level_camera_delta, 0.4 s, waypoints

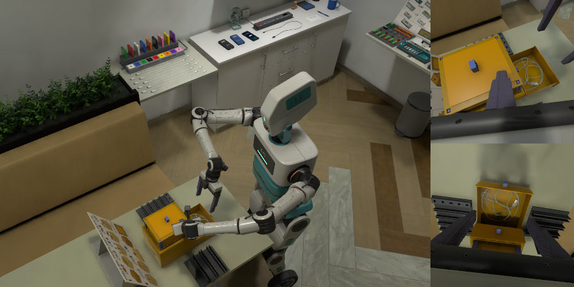R -21 1698 1212, -19 97 -13, 57 0 -82, 112. L -130 1664 1069, -23 74 63, 94 0 34, 0. Base. Camera 1906, 1 72 69, 100 -2 0

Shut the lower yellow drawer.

R547585533488500517462 L500503500500500500501
